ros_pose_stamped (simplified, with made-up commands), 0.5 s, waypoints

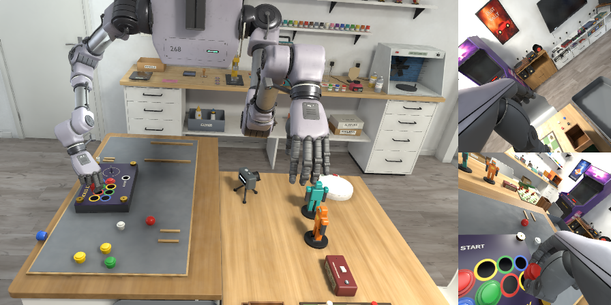R 186 -356 980, 0 1 -100, 67 74 1, 23, tips 15 28 124, 22 66 125, 5 66 125, -12 43 56, -28 40 50. L 589 256 1362, 0 0 -100, -100 0 0, 96, tips 15 12 123, 26 -105 124, 5 -106 125, -16 -106 122, -40 -102 103. Base. Camera 1207 87 1723, -87 4 -48, 1 100 7
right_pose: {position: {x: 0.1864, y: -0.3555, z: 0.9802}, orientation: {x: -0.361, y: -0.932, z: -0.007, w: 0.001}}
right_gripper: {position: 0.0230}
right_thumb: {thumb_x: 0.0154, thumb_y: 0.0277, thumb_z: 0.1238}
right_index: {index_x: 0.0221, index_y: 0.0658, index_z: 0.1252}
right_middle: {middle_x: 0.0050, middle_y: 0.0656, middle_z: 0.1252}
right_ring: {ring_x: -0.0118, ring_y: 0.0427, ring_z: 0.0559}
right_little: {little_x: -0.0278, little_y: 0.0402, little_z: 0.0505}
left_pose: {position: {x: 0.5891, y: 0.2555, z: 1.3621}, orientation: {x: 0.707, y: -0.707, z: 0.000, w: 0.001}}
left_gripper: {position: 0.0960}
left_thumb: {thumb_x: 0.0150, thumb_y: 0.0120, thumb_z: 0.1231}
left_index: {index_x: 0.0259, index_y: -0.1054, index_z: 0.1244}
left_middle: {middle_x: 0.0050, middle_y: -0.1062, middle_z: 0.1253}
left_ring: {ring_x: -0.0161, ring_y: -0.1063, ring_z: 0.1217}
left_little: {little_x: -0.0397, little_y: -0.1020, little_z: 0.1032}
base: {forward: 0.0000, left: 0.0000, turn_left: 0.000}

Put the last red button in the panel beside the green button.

right_pose: {position: {x: 0.1596, y: -0.3569, z: 0.9675}, orientation: {x: -0.330, y: -0.944, z: -0.018, w: -0.006}}
right_gripper: {position: 0.0081}
right_thumb: {thumb_x: 0.0162, thumb_y: 0.0379, thumb_z: 0.1214}
right_index: {index_x: 0.0222, index_y: 0.0608, index_z: 0.1239}
right_middle: {middle_x: 0.0050, middle_y: 0.0606, middle_z: 0.1236}
right_ring: {ring_x: -0.0116, ring_y: 0.0427, ring_z: 0.0558}
right_little: {little_x: -0.0273, little_y: 0.0395, little_z: 0.0511}
left_pose: {position: {x: 0.5894, y: 0.2556, z: 1.3623}, orientation: {x: 0.707, y: -0.707, z: 0.000, w: 0.000}}
base: {forward: 0.0000, left: 0.0001, turn_left: 0.000}
